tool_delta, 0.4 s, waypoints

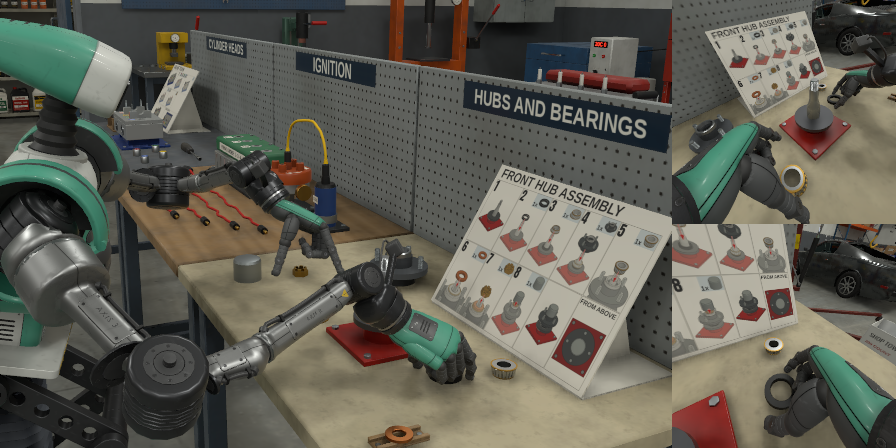R 176 557 1089, 21 87 45, 91 0 -42, 47, tips 15 4 124, 15 89 125, 6 44 74, -10 40 66, -21 39 60. L -45 477 1318, 5 89 -45, -100 1 -9, 72, tips 15 12 123, 16 -105 124, 6 -43 74, -10 -40 66, -21 -39 60. Base. Camera 572, 0 28 96, 100 -1 0

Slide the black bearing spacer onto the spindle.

R499500502500500500486t500510500i500490500m500500500r500500501l500500501 L500500500500500500499t500500500i500500500m500500500r500500500l501500500 B500500500
